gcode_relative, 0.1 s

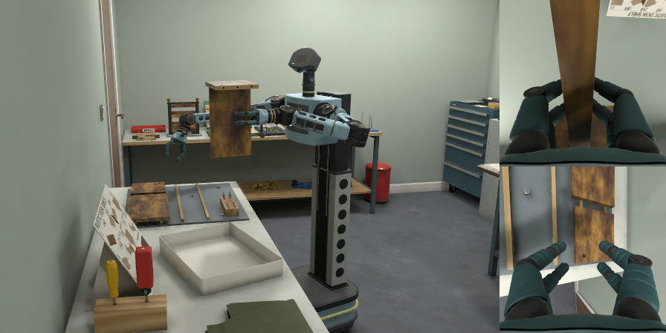R 669 -331 181, 51 30 -80, 85 -27 45, 45, tips 19 -31 131, 19 30 131, -19 31 131, -19 -30 131. L 597 273 459, 99 -17 0, 17 99 0, 8, tips 18 9 130, 19 -16 130, -19 -16 130, -19 9 131. Base. Camera 1487 2079 759, -45 -86 -24, -88 47 0

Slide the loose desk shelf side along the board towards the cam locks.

T1 G91 G1 X-3.1 Y-1.6 Z0.1 A0.2 B0.1 C-0.5 S44.8
T2 G91 G1 X0.0 Y0.0 Z0.0 A0.0 B0.0 C0.0 S0.0
M100 (base) 0.7 -3.4 0.4
